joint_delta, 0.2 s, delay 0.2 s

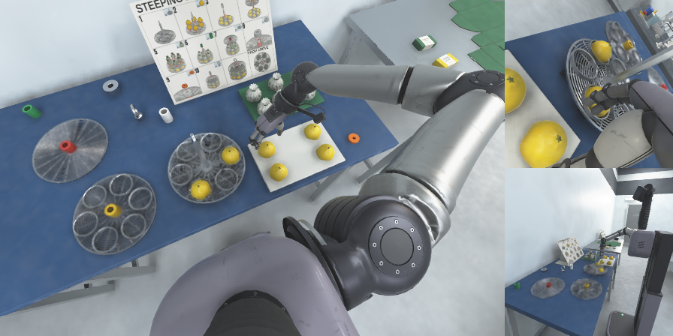R joints 106 74 52 109 -53 -55 -81, 385 -200 86, 0 0 -100, -9 100 0, 69, tips 12 -2 104, 20 80 105, 5 80 106, -8 34 55. Torso joints 845. Base. Head -24 67. Camera 104 -26 643, 36 -16 -92, -41 -91 0

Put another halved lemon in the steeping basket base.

R451475496473502539464499t500500500i500500500m500500500r500500500 T499 B500500500
